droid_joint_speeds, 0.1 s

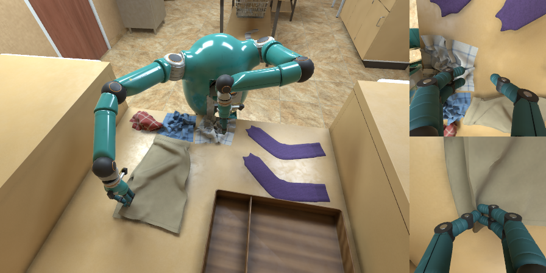R joints 98 80 -106 60 115 -65 -72, 543 -560 44, 9 -4 -99, 40 92 0, 0, tips 0 -3 142, 12 8 145, -12 7 145. L joints 116 29 -77 105 -77 85 83, 345 -71 146, 1 0 -100, 96 -28 1, 46, tips 0 32 145, 12 -31 146, -12 -31 146. Torso joints 458. Base. Camera 981 -287 878, -63 12 -77, 24 97 -5

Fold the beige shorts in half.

[-0.08, 0.02, 0.03, -0.07, 0.03, 0.02, -0.11, 1.00, 0.000, 0.000, 0.000, 0.000, 0.000, 0.000, 0.000, 0.000, 0.000, 0.00, 0.00, 0.00, 0.00, 0.00, 0.00, 0.00, 0.64, 0.000, 0.000, 0.000, 0.000, 0.000, 0.000, 0.000, 0.000, 0.000, 0.000, 0.000, 0.000, 0.00]
